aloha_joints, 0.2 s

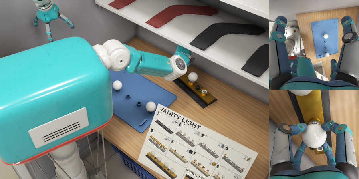R joints -14 55 37 64 51 -92 -83, 168 -774 101, 0 -1 -100, 80 60 -1, 45, tips 0 -29 123, 29 0 123, 0 29 123, -30 0 122. L joints 153 20 -95 94 133 -59 -117, 272 -140 510, 32 -19 -93, 78 -50 37, 126, tips 0 73 123, 73 0 123, 0 -73 123, -73 0 123. Torso joints 606. Base. Camera -698 70 1157, 58 -36 -73, -51 -86 2
[2.677, 0.355, -1.650, 1.643, 2.324, -1.032, -2.045, 1.00, 0.000, 0.073, 0.123, 0.073, 0.000, 0.123, 0.000, -0.073, 0.123, -0.073, 0.000, 0.123, -0.239, 0.965, 0.647, 1.123, 0.885, -1.597, -1.447, 0.36, 0.000, -0.029, 0.123, 0.029, 0.000, 0.123, 0.000, 0.029, 0.123, -0.030, 0.000, 0.122, 0.606, 0.000, 0.000, 0.000]

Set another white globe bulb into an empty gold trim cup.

[2.677, 0.352, -1.649, 1.640, 2.325, -1.033, -2.046, 1.00, 0.000, 0.073, 0.123, 0.073, 0.000, 0.123, 0.000, -0.073, 0.123, -0.073, 0.000, 0.123, -0.233, 0.961, 0.640, 1.109, 0.881, -1.585, -1.454, 0.25, 0.000, -0.018, 0.118, 0.013, 0.000, 0.117, 0.000, 0.012, 0.117, -0.015, 0.000, 0.117, 0.606, 0.000, 0.000, 0.000]
